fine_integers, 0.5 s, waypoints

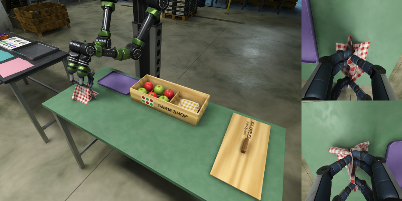R 670 -52 101, -2 0 -100, -100 -1 2, 0, tips 0 -7 142, 12 9 145, -12 9 145. L 668 37 102, -2 0 -100, 100 1 -2, 0, tips 0 6 141, 12 -7 145, -12 -6 145. Base. Camera 1263 894 772, -65 -41 -64, -53 85 0
66999,-5155,10096,22293,-21982,-189,0,0,-731,14174,1151,892,14496,-1152,861,14491,66807,3716,10211,-21956,-22209,190,0,0,556,14145,1151,-729,14474,-1152,-643,14477,0,0,0

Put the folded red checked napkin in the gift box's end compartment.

68801,-5215,7596,22263,-21955,-258,0,0,857,13360,1152,-529,13855,-1151,-537,13856,68609,3655,7711,-21954,-22215,189,0,0,-949,13339,1152,575,13813,-1152,622,13823,0,4,-1
